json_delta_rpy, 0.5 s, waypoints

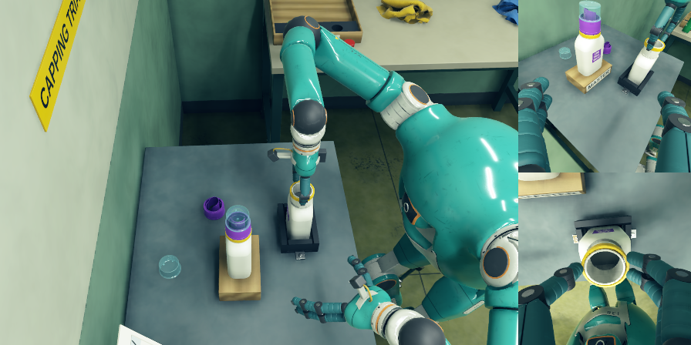R 416 -107 985, -1 1 -100, -27 -96 0, 52, tips 0 -35 145, 12 34 146, -12 34 147. L 463 164 1026, 31 -81 -49, -92 -39 7, 126, tips 0 75 145, 12 -74 147, -12 -74 147. Camera 743 582 1939, -20 -61 -76, -96 29 1

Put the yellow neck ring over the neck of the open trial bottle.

{"right": {"position": {"x": 0.0, "y": 0.0, "z": -12.0}, "grip": 0.29, "thumb": {"thumb_x": 0.0, "thumb_y": 11.4, "thumb_z": -2.0}, "index": {"index_x": 0.0, "index_y": -8.1, "index_z": -1.1}, "middle": {"middle_x": 0.0, "middle_y": -9.1, "middle_z": -1.2}}}
